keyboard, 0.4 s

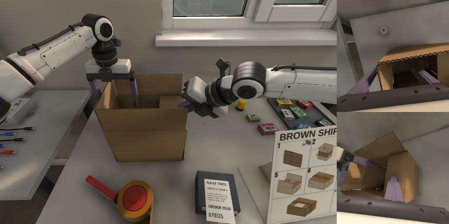R 20 358 385, -57 72 40, 78 62 0, 0. L -185 375 449, 0 100 0, 100 0 -1, 115. Base. Head 0 43. Camera 575, 0 68 73, 100 0 0

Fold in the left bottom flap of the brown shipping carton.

L> d25 r43 s1 i6 z13
